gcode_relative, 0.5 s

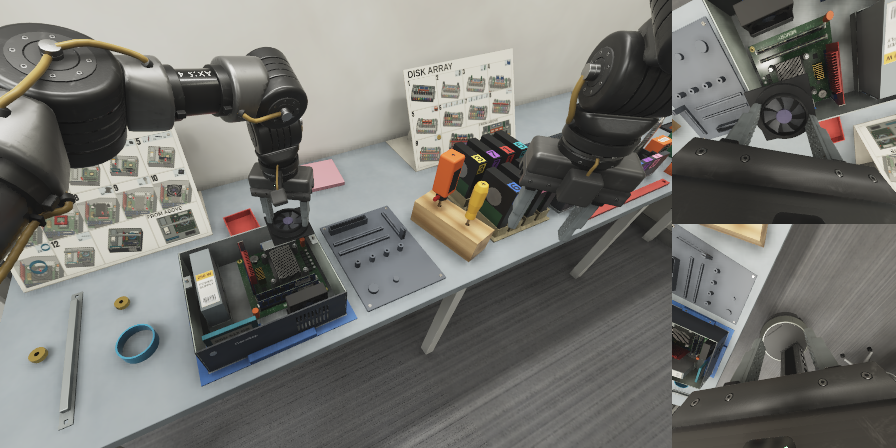R 428 -305 309, 0 0 -100, -41 -91 0, 56. L 604 73 162, 0 0 -100, 18 98 0, 63. Base. Head -3 47. Camera 125 -1 648, 68 -4 -73, -5 -100 0

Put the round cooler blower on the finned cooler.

T1 G91 G1 X-1.2 Y-1.2 Z0.4
T2 G91 G1 X0.4 Y-2.4 Z0.3 A0.0 B0.0 C0.0 S53.2
M100 (base) -20.0 -0.3 2.3
